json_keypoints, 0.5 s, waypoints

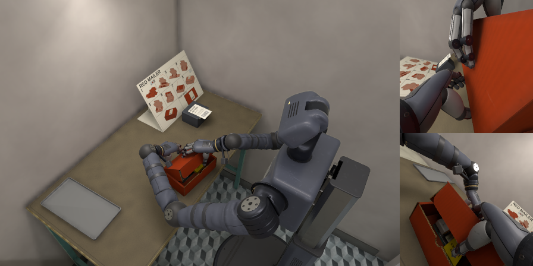R 475 -19 932, 33 15 -93, 84 40 37, 90, tips 17 -9 124, 19 98 125, 4 96 126, -12 92 121, -27 92 108. L 581 -5 874, -2 -21 -98, 9 97 -21, 62, tips 15 -8 124, 21 -85 125, 4 -85 125, -12 -86 122, -28 -88 109. Base. Camera -11 686 2019, 37 -58 -73, -83 -56 2
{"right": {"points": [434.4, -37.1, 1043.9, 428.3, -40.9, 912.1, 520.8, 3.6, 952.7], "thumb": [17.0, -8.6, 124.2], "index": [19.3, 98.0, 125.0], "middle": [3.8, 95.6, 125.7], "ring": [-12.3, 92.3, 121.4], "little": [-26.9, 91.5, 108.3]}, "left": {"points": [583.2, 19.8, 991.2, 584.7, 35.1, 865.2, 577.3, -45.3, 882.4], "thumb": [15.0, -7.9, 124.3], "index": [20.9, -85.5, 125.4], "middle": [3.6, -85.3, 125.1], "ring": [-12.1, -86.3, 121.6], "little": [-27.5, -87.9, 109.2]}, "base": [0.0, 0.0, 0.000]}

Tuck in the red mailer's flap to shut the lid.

{"right": {"points": [447.0, -18.4, 1036.1, 412.3, -35.6, 911.9, 502.5, 8.4, 921.5], "thumb": [13.0, -2.0, 125.9], "index": [21.1, 92.0, 126.9], "middle": [3.8, 96.7, 125.7], "ring": [-12.3, 92.7, 121.4], "little": [-27.7, 93.8, 107.2]}, "left": {"points": [582.6, 20.1, 991.5, 584.3, 35.6, 865.4, 576.6, -45.5, 882.9], "thumb": [15.0, -7.6, 124.3], "index": [21.6, -86.5, 125.4], "middle": [4.1, -85.3, 125.1], "ring": [-12.1, -86.5, 121.6], "little": [-27.5, -88.0, 108.9]}, "base": [-0.1, 0.0, 0.000]}
